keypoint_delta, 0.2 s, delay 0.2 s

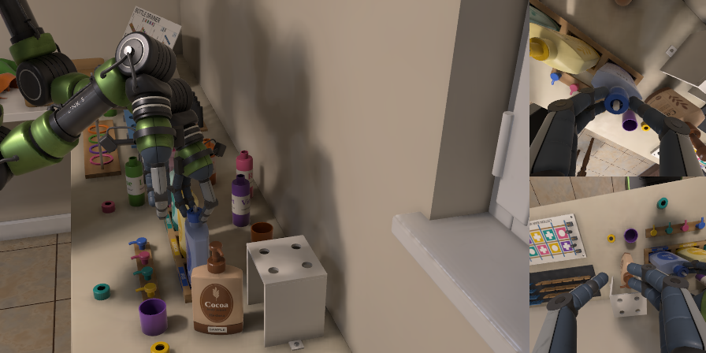R -171 511 908, 1 100 -1, -21 1 98, 26, tips 0 -22 146, 12 21 146, -12 21 147. L -137 637 1098, -1 100 2, 70 2 -71, 26, tips 0 22 145, 12 -21 147, -12 -21 147. Base. Camera 812, 0 45 89, 100 0 0

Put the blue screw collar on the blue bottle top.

R500500500501500495499500504t500500500i500500500m500501500 L500511501491499509509499486t500490498i500506498m500509498 B500500500
